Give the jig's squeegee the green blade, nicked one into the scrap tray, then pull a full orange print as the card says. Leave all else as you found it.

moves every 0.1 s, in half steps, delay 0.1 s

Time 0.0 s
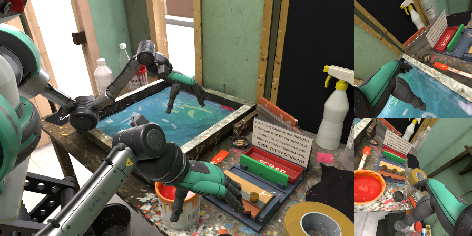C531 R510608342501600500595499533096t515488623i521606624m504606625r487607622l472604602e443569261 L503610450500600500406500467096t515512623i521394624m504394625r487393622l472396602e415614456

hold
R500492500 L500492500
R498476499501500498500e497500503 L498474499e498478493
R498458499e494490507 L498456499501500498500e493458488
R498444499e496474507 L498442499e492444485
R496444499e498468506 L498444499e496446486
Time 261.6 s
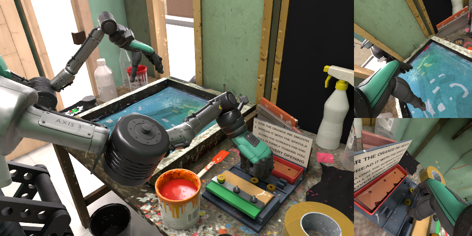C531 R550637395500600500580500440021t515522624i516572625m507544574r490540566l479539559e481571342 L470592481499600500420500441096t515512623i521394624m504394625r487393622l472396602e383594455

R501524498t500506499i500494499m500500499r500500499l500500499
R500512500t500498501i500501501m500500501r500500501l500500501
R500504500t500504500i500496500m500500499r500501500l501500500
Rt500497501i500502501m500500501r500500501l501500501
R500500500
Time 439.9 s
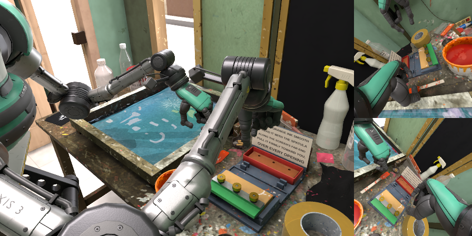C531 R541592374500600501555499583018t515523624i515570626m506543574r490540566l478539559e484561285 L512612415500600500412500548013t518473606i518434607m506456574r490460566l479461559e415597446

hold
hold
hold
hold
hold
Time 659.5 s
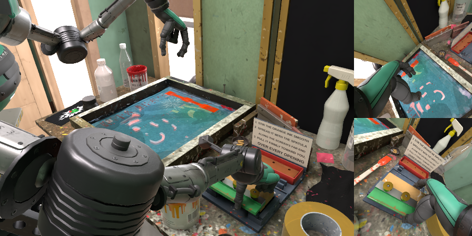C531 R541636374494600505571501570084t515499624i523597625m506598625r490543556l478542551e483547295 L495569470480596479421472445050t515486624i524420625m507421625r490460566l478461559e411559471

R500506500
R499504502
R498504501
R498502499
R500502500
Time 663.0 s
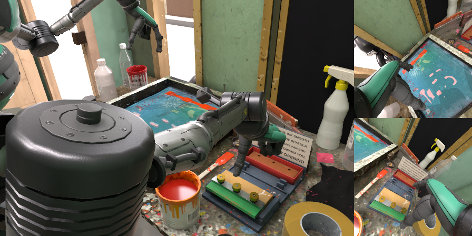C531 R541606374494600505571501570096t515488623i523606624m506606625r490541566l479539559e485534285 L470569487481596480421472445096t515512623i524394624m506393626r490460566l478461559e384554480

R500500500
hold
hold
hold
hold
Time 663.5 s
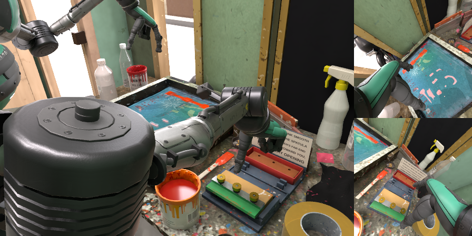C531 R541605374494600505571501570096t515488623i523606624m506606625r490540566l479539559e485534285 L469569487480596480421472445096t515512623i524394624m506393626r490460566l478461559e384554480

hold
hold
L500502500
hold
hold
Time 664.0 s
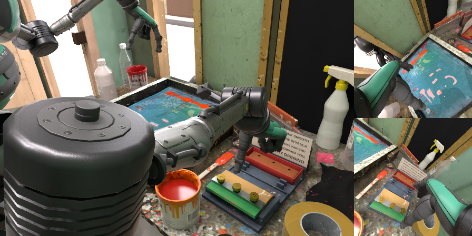C531 R541605374493600505571501570096t515488623i523606624m506606625r490540566l479539559e485534285 L470569487480596480421472445096t515512623i524394624m506393626r490460566l478461559e384554480

hold
hold
hold
hold
hold
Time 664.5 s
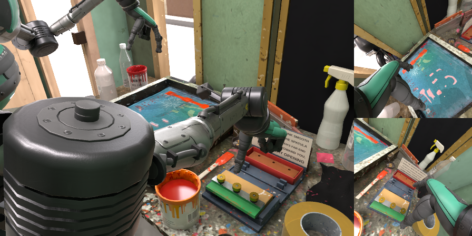C531 R541605374493600505571501570096t515488623i523606624m506606625r490540566l479539559e485534285 L470569487480596480421472445096t515512623i524394624m506393626r490460566l478461559e384554480

hold
hold
hold
hold
hold
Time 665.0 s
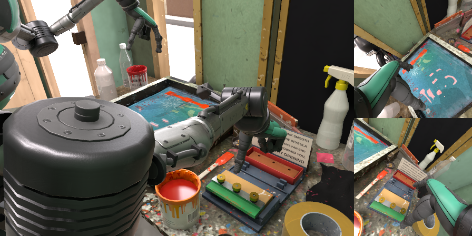C531 R541605374493600505571501570096t515488623i523606624m506606625r490540566l479539559e485534285 L470569487480596480421472445096t515512623i524394624m506393626r490460566l478461559e384554480

hold
hold
hold
hold
hold
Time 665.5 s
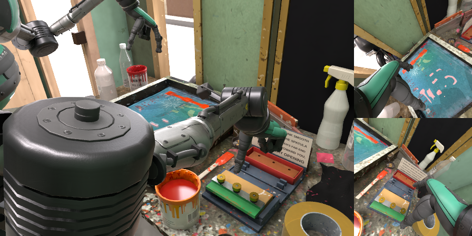C531 R541605374493600505571501570096t515488623i523606624m506606625r490540566l479539559e485534285 L470569487480596480421472445096t515512623i524394624m506393626r490460566l478461559e384554480

hold
hold
hold
hold
hold
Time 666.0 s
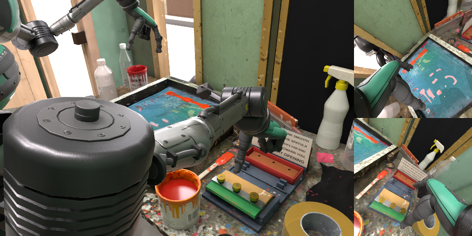C531 R541605374493600505571501570096t515488623i523606624m506606625r490540566l479539559e485534285 L470569487480596480421472445096t515512623i524394624m506393626r490460566l478461559e384554480

hold
hold
hold
hold
hold
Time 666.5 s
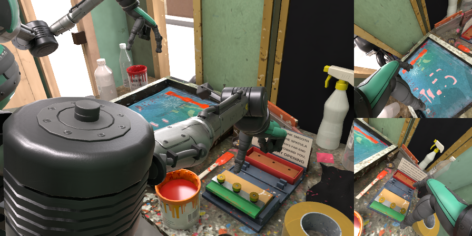C531 R541605374493600505571501570096t515488623i523606624m506606625r490540566l479539559e485534285 L470569487480596480421472445096t515512623i524394624m506393626r490460566l478461559e384554480

hold
hold
hold
hold
hold
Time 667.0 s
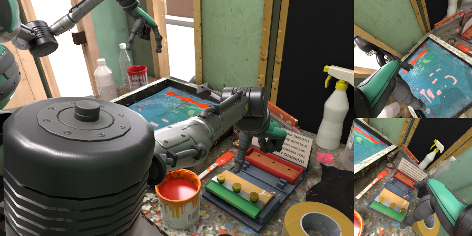C531 R541605374493600505571501570096t515488623i523606624m506606625r490540566l479539559e485534285 L470569487480596480421472445096t515512623i524394624m506393626r490460566l478461559e384554480

hold
hold
hold
hold
hold
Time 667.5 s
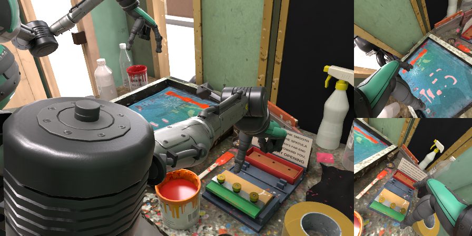C531 R541605374493600505571501570096t515488623i523606624m506606625r490540566l479539559e485534285 L470569487480596480421472445096t515512623i524394624m506393626r490460566l478461559e384554480

hold
hold
hold
hold
hold
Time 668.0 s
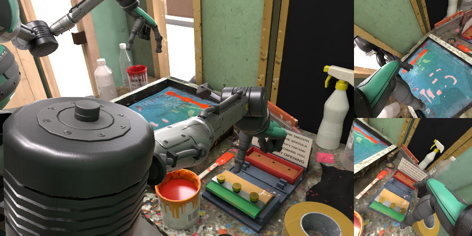C531 R541605374493600505571501570096t515488623i523606624m506606625r490540566l479539559e485534285 L470569487480596480421472445096t515512623i524394624m506393626r490460566l478461559e384554480

hold
hold
hold
hold
hold
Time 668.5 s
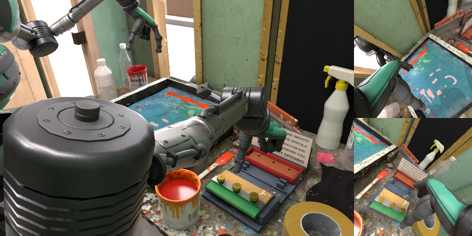C531 R541605374493600505571501570096t515488623i523606624m506606625r490540566l479539559e485534285 L470569487480596480421472445096t515512623i524394624m506393626r490460566l478461559e384554480

hold
hold
hold
hold
hold
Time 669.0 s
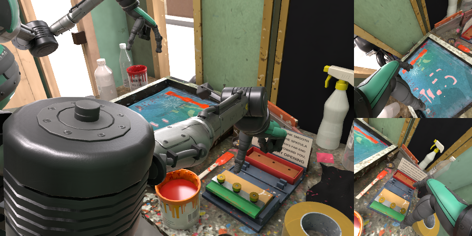C531 R541605374493600505571501570096t515488623i523606624m506606625r490540566l479539559e485534285 L470569487480596480421472445096t515512623i524394624m506393626r490460566l478461559e384554480

hold
hold
hold
hold
hold
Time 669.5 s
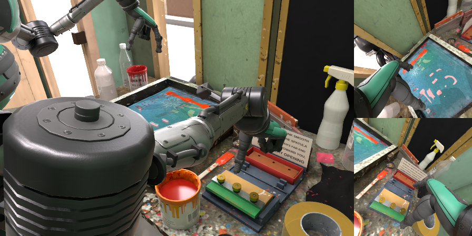C531 R541605374493600505571501570096t515488623i523606624m506606625r490540566l479539559e485534285 L470569487480596480421472445096t515512623i524394624m506393626r490460566l478461559e384554480

hold
hold
hold
hold
hold
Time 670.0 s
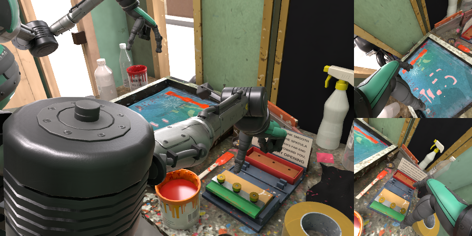C531 R541605374493600505571501570096t515488623i523606624m506606625r490540566l479539559e485534285 L470569487480596480421472445096t515512623i524394624m506393626r490460566l478461559e384554480

hold
hold
hold
hold
hold
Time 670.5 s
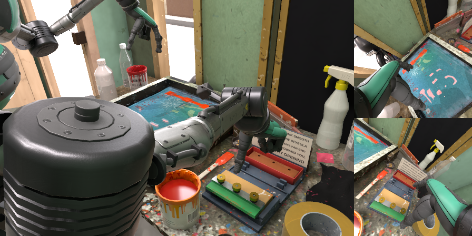C531 R541605374493600505571501570096t515488623i523606624m506606625r490540566l479539559e485534285 L470569487480596480421472445096t515512623i524394624m506393626r490460566l478461559e384554480

hold
hold
hold
hold
hold
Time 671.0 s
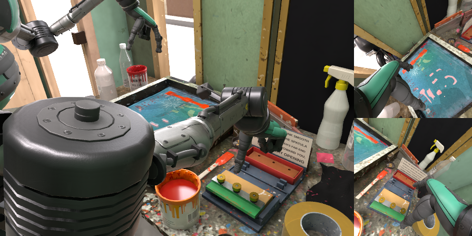C531 R541605374493600505571501570096t515488623i523606624m506606625r490540566l479539559e485534285 L470569487480596480421472445096t515512623i524394624m506393626r490460566l478461559e384554480

hold
hold
hold
hold
hold
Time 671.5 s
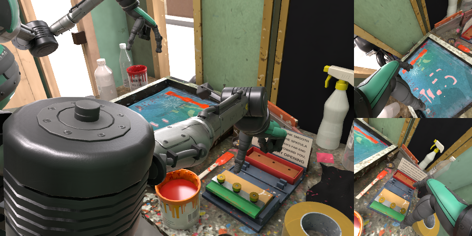C531 R541605374493600505571501570096t515488623i523606624m506606625r490540566l479539559e485534285 L470569487480596480421472445096t515512623i524394624m506393626r490460566l478461559e384554480

done
